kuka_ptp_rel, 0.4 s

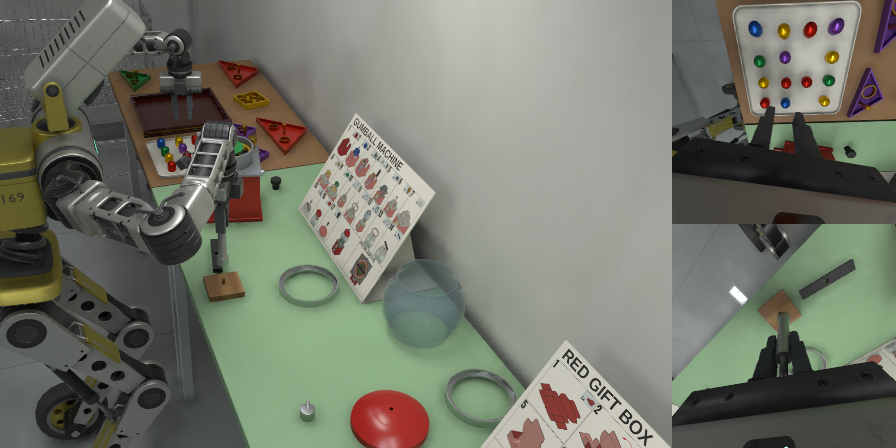R joints 112 64 -92 125 -72 99 -89, 336 -237 168, 0 0 -100, 47 88 0, 17. L joints 123 75 -110 110 -78 99 -71, 379 363 157, 0 0 -100, 97 -26 0, 26. Torso joints 319. Base. Camera 29 -1518 1024, 34 77 -54, 92 -38 5

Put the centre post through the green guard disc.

R: PTP_REL {A1 3.04, A2 -17.23, A3 3.36, A4 -10.55, A5 5.76, A6 1.51, A7 -5.21}
R: GRIP(0.4)
L: PTP_REL {A1 0.16, A2 -0.07, A3 0.11, A4 -0.08, A5 0.14, A6 0.23, A7 0.02}
SET_torso({t1 -1.6})
